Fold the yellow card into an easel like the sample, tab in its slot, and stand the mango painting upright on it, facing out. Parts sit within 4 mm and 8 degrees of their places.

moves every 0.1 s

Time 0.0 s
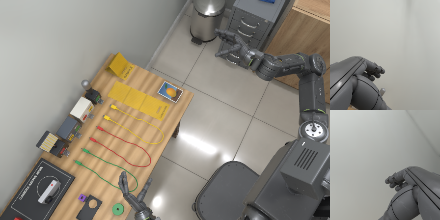C571 R543725393401509505505499600081t513490603i518589604m503590605r489590602l476588586e645762387 L470762278519503598593532481081t513510603i518411604m503411605r489410602l476412586e531816197

R501499499 L501499499
Rm500499500
Ri498500500m500484499r500491501l500498501
Ri496500500m500463488r500464495l502480506
Ri496500500m501454468r502447472l505455497
Rm502466464r502458456l506449473
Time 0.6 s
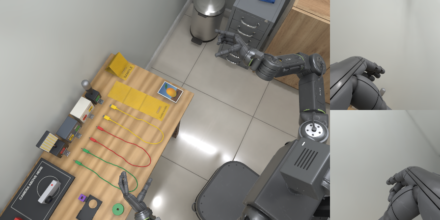C571 R543725393401509505505499600064t513490603i514589604m504544583r490541585l480552588e645762387 L470761278519503598593532481081t513510603i518411604m503411605r489410602l476412586e531816197

Rm501486474r502482464l503470461
Rl501491472
Rm500499494l500500487
Rr500501496l501500495
Lt506497501i500497499m500499500
